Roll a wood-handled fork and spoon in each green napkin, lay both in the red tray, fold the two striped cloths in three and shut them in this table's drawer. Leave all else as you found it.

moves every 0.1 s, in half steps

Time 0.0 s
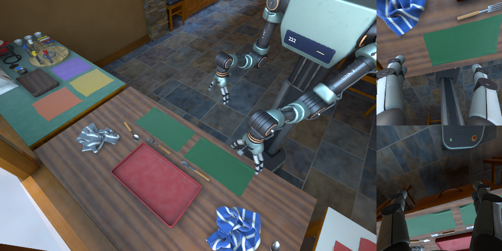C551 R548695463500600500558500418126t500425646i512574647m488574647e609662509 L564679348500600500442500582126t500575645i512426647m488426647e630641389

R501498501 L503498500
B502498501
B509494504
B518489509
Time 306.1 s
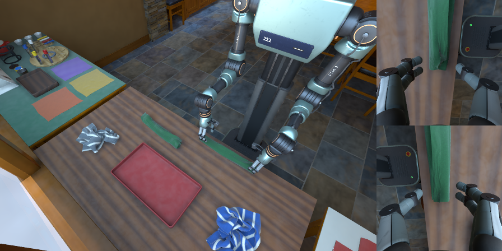C551 R531722409516597482437496422066t500458645i512541646m488541647e570658482 L589722362481598510563504578066t500542645i512459647m488459646e650658418

R502520496m500499500 L500520497
R503524495t500505500i500497500m500497500 L500524497
R503522495501500502500t500501500i500499500m500499500 L500524497
R503522498t500504500i500497500m500497500 L500522500t500496500i500503500m500503500
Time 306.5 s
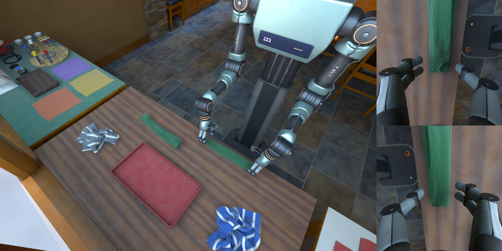C551 R532727407516597483438497422062t500461645i512539646m488539647e569658481 L589727361481598511563504578064t500541645i512460647m488460646e650658417

R502520499t500499500i500500501m500499500 L500520500t500499500i500501500m500501500
R501520502i500500501m500500499 L500518500
R501518502i500501500m500501500 L501518502
R501516502 L501516502
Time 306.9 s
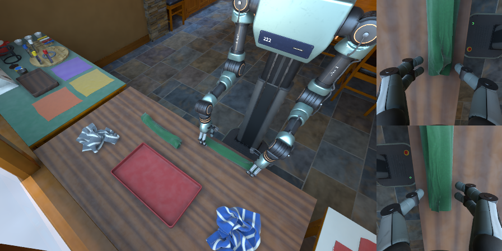C551 R532731407516597483438497422062t500460645i512539647m488539646e569658480 L589732361481598511563504578062t500540645i512461647m488461646e649658415

R500512500t500501500i500500499m500500501 L501512502
R501506502t500505500i500497500m500496500 L500506500t500495500i500503500m500503500
Rt500503500m500497500 Lt500497500
Rt500504500i500496500m500497500 Lt500495500i500504500m500504500
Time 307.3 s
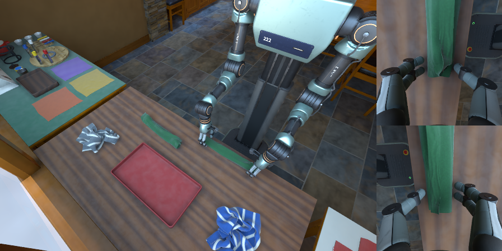C551 R532733407516597483438496422057t500463645i512537647m488537647e568658480 L589733361481598511563504578058t500538645i512463647m488463646e649658415

R501500502498500501500t500510499i500491499m500491499 Lt500489498i500509499m500509499
Rt500517497i500486498m500486498 L501500502498500501500t500482497i500514498m500514498
Rt500519495i500485497m500484497 Lt500477494i500518496m500518496
Rt500517495i500486497m500485497 Lt500482495i500515497m500515497
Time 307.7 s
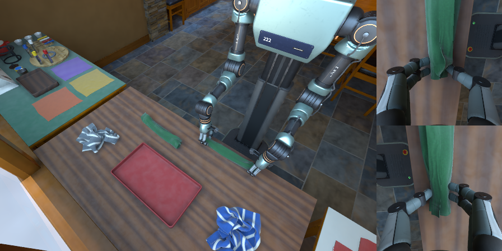C551 R532733407515597482438496422026t500480642i512523645m488524645e569658480 L589733361481598510563504578023t500518641i512478644m488478644e649658415

R500498500t500508498i500492499m500491499 Lt500490498
R500498500498500501500t500500501i500498500m500498500 L501498502498500501500t500501502i500501501m500501501
Rt500491504i500505502m500505502 L500498500t500510504i500494502m500494502
Rt500488505i500508503m500508503 Lt500514505i500490503m500491503
